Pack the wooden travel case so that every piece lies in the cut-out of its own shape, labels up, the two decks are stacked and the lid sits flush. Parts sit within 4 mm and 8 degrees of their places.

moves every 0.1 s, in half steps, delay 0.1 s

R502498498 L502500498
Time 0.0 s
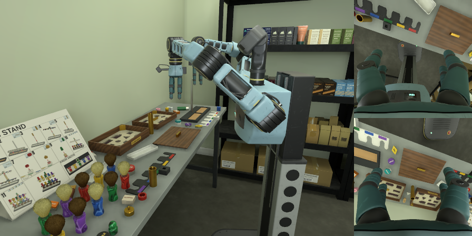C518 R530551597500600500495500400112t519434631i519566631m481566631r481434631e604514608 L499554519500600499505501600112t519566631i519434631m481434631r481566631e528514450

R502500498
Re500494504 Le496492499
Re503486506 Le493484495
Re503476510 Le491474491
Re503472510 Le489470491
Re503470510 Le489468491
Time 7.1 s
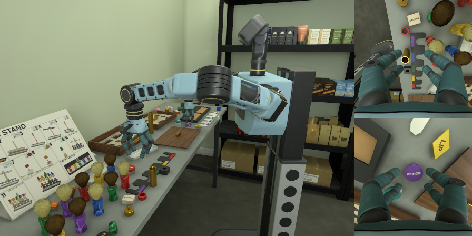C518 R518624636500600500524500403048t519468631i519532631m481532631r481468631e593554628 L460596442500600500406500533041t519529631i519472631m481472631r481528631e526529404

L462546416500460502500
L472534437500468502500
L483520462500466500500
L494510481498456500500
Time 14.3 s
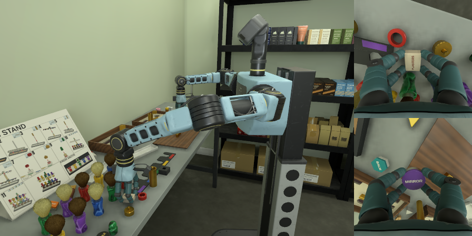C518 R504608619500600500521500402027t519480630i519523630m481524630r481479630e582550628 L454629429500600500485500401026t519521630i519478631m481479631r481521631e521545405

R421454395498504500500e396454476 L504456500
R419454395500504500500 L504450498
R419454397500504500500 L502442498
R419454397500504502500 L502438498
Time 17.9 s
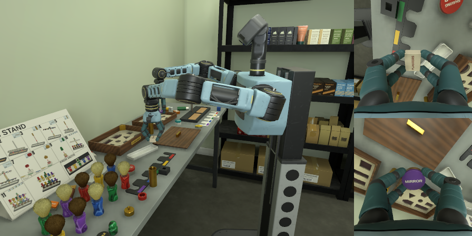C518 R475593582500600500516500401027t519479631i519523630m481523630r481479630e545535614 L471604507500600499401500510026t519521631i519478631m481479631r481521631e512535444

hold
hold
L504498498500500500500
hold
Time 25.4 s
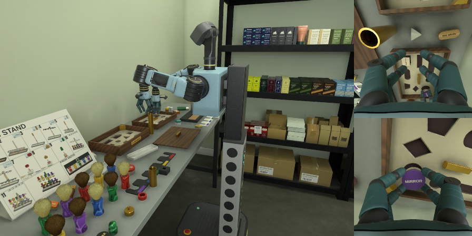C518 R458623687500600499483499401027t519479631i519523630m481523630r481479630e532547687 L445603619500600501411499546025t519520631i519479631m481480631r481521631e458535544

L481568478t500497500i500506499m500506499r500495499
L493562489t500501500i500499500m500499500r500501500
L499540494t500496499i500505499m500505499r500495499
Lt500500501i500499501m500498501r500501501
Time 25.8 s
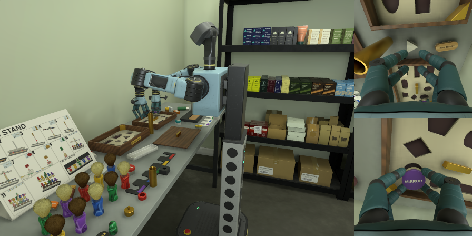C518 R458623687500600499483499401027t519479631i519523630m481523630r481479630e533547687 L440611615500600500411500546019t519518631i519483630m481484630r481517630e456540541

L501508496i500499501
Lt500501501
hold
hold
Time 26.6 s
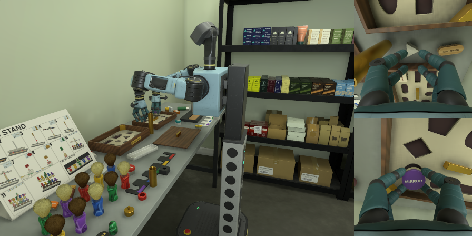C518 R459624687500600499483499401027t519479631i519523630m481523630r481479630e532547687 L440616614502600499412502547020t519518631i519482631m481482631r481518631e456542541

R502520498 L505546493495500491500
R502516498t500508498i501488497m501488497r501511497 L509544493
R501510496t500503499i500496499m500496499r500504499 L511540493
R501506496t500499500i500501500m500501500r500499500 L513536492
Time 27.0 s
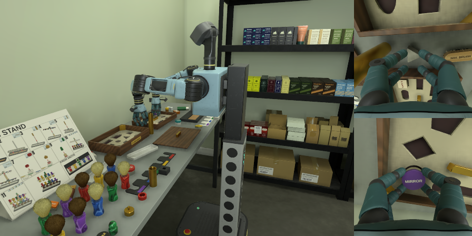C518 R458628687500600499483499401028t519479631i519523631m481524631r481479631e532549687 L440624613507600496412508547020t519518631i519482631m481482631r481518631e456548544

Rt500497500i500503500m500503500r500497500 L511530493
R502502498t500495500i500505500m500505500r500495500 L507526493
Rt500491500i500508500m500508500r500492500 L503520496
R502496498t500490499 L503516496t500494500i500505500m500505500r500495500
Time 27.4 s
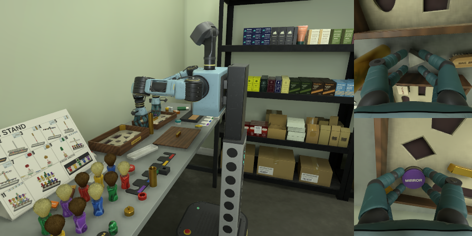C518 R458629687500600499483499401037t519475631i519528631m481528631r481474631e531549687 L442629612507600496412508547020t519518631i519482631m481482631r481518631e456550544

R502480498i500502500m500502500 L502510498
R502460498r500498500 Lt500494500i500505500m500505500r500495500
R503436492t500501500e506470501 Lt500494500i500505500m500506500r500495500
R508420483502498500500 Lt500494500i500505500m500506500r500495500e502496504
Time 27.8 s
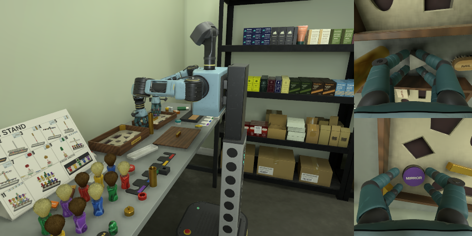C518 R458624687500600499483499401047t519467630i519531631m481531631r481470631e532547687 L442630613507600496412508547009t519511632i519487631m481487631r481513631e456551544

R517428458502492500500t500503500 Lt500494500i500501500m500501500r500497500
R530446430502486500500t500500501i500501500m500501500r500498500 Lt500498499i500503499m500503499r500498499
R540470400500480500500 Lt500494497i500509496m500509496r500492496
R548488381500476500500 Lt500491495i500515493m500515493r500486494
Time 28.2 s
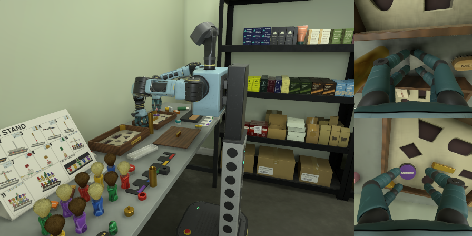C518 R461615680500600501488500401045t519469631i519530631m481531631r481470631e535543688 L442630613507600496412508547006t519509632i519487632m481487632r481512632e456550544

R549502377498474498500 L501494496t500492496i500513494m500513494r500488495
R548512381498476498500 L501490496
R540514402498480498500 L500482498i500512495
R531514426500484500500 L498476500t499493497m500512495r500488495
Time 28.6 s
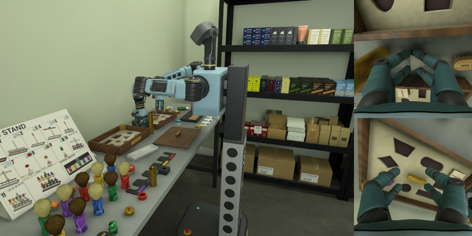C518 R469616661500600500502500400047t519468631i519531631m481531631r481469631e538541689 L442629612507600496412508547002t520507631i519489631m481490631r481511631e456549544

R520510453 L494468503
L492462503i500513495
L492454503502500502500m500513495r500487495
L492448501503500506500t499492496i500513494m500513494r500487494
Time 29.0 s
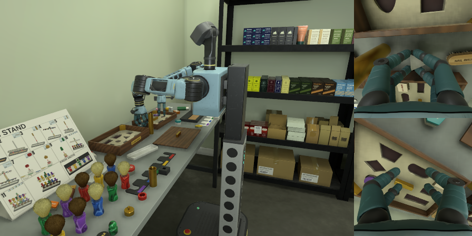C518 R471617656500600501506501400047t519468631i519531631m481531631r481469631e537542689 L441625613507600496412508547002t520507631i519489631m481490631r481511631e456548544

L496442500505500509500i500514494
L498436498508500513500m500513494r500486494
L502436498m500514494
L501436496
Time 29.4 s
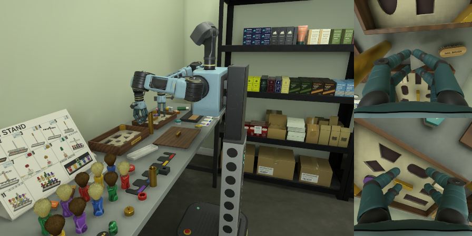C518 R471617655500600500506500400047t519468631i519531631m481531631r481469631e537542689 L440616614502600499412502547002t520507630i519489631m481490631r481511631e456543542

L497430492
L490428483t499491496i500515493m500515493r500485493
L471440463
L452460439500498500500i500516493
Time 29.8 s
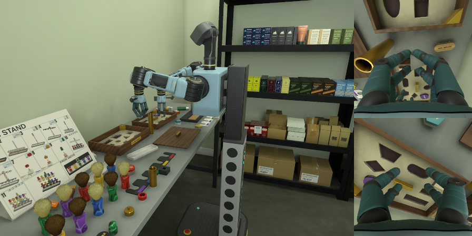C518 R471617655500600500506500400047t519468631i519531631m481531631r481469631e537542689 L438604612500600500412500547002t520507630i519489631m481490631r481511631e455536538

L432482418500496500500r500484493
L417496401500494500500
L410506394
L410512390500494500500
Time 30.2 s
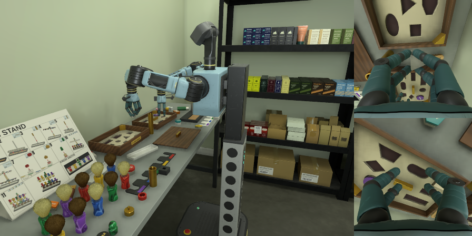C518 R471617655500600500506500400047t519468631i519531631m481531631r481469631e537542689 L426602599500600500411500545001t520507630i519489631m481490631r481511631e453535527

L410518390
L408520390498494502500
L408524390498494502500e496512450
L408526392e497518458
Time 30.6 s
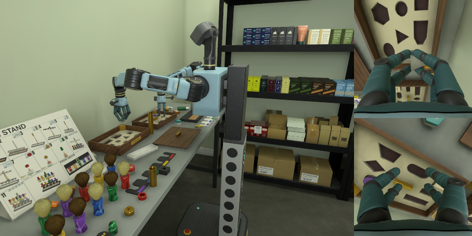C518 R471617655500600500506500400047t519468631i519531631m481531631r481469631e537542689 L414605584500600500409500543001t520507630i519489631m481490631r481511631e451537519

L415528398500496500500e498520466
L422526405500496500500
L436522423
L455518441498496502500
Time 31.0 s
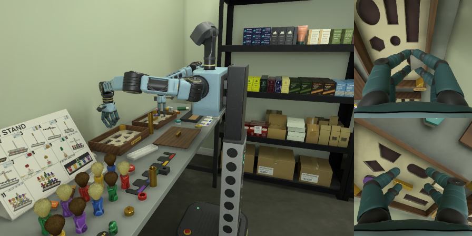C518 R471617655500600500506500400047t519468631i519531631m481531631r481469631e537542689 L400609569501600501409501540001t520507630i519489631m481490631r481511631e451540512

L473512463
hold
L497500492
hold
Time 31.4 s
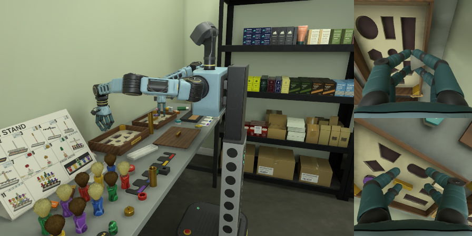C518 R471617655500600500506500400047t519468631i519531631m481531631r481469631e537542689 L396611563500600500408500539001t520507630i519489631m481490631r481511631e451542511

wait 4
R502500500 L504498501
hold
hold
hold
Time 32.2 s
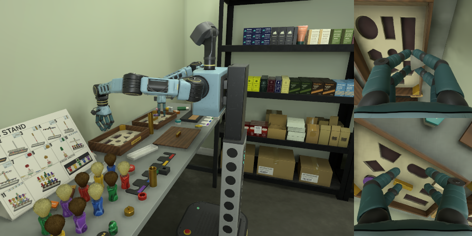C518 R471617655500600500506500400047t519468631i519531631m481531631r481469631e537542689 L396611563500600500408500539001t520507630i519489631m481490631r481511631e451542511

hold
B499499500
B494493500
B483483500
R506498501498500500500 B472472499
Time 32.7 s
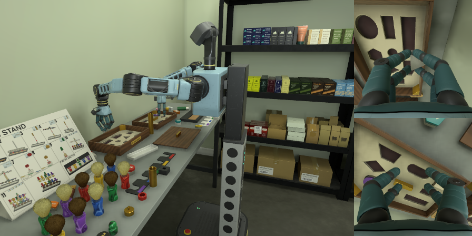C518 R472617655500600501506501400047t519468631i519531631m481531631r481469631e538542689 L396612563500600500408500539001t520507630i519489631m481490631r481511631e452542511

B464464499
B462461498
B465464499
B474473499
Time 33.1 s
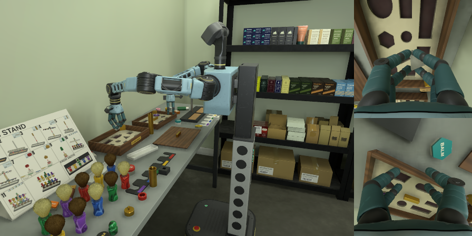C518 R490617664500600500506500400047t519468631i519531631m481531631r481469631e556542697 L415611572500600500408500539001t520507630i519489631m481490631r481511631e469541519

B486486500
hold
hold
hold
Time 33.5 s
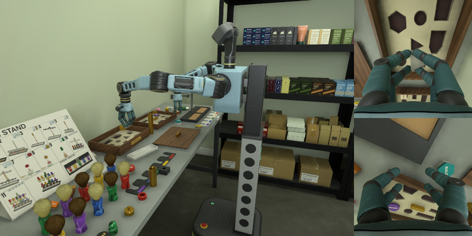C518 R499617668500600500506500400047t519468631i519531631m481531631r481468631e565542701 L423611576500600500408500539001t520507630i519489631m481490631r481511631e478542524

hold
hold
hold
hold
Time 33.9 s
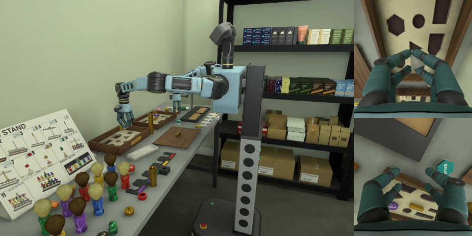C518 R499617668500600500506500400047t519468631i519531631m481531631r481468631e565542701 L423611576500600500408500539001t520507630i519489631m481490631r481511631e478542523

hold
R506482503 L501510496
R516462512 L505520493500502500500
R525430523 L507534491
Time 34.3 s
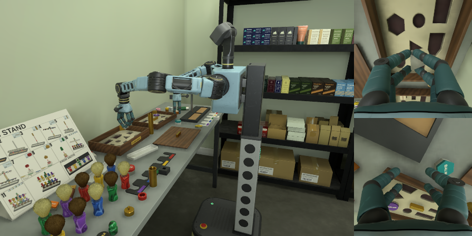C518 R499616668500600500506500400047t519468631i519531631m481531631r481468631e567541702 L423612576500600500408500539001t520507630i519489631m481490631r481511631e478542523

R532404532 L505546491
R535384540 L503560494
R538372544 L501566496
R538368548 L504558498
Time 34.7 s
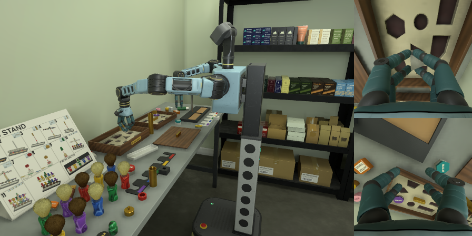C518 R503605672499600500506500400047t519468631i519531631m481531631r481468631e573539703 L423618575500600500408500540001t520507630i519489631m481490631r481511631e477545523

R538366548 L502542498
R536364548e538470499 L502528498
R536364548 L502520498i500515493r500485493
R532362548 L502514498t499496497i500510495m500510495r500490495
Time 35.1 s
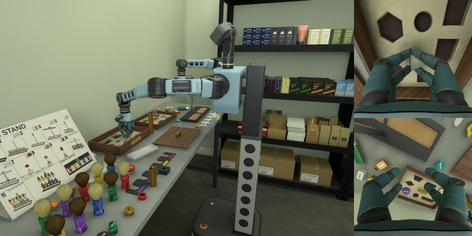C518 R509582681499600500506500400047t519468631i519531631m481531631r481468631e583534704 L424626575500600500408500540001t520507630i519489631m481490631r481511631e477549525

R530366549 Lt499505500i500500499m500499499r500500499
R528376551 Lt499511501i500493500m500492500r500507500
R527394557 L502502498t499511501i500491501m500491500r500508500
R530424579 Lt499510501i500491501m500491501r500508501
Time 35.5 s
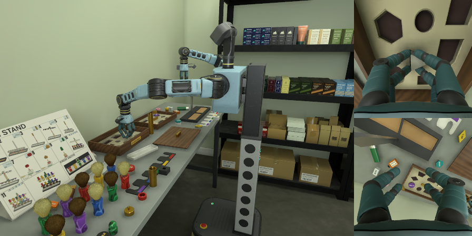C518 R513562689499600499506499400047t519468631i519531631m481531631r481468631e585531703 L423628575500600500408500540011t519513631i519487630m481487630r481514631e477550525

R530454601 L502498498t499507501i500496501m500496501r500504501
R527478624 L502484498
R520492635e506500499 L502468500t500503500
R509502638 L502446500t501500500r500499500
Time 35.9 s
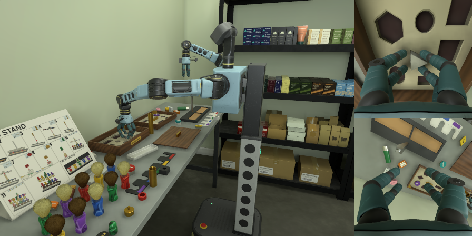C518 R517554702499600499506499400047t519468631i519531631m481531631r481468631e587531704 L423628575500600500408500540024t518521631i519481631m481481631r481519631e477549525

R500510631 L502432498t501497500
R491534610 L504436498500502500500
R489564588 L502452498
R488596566 L502478498
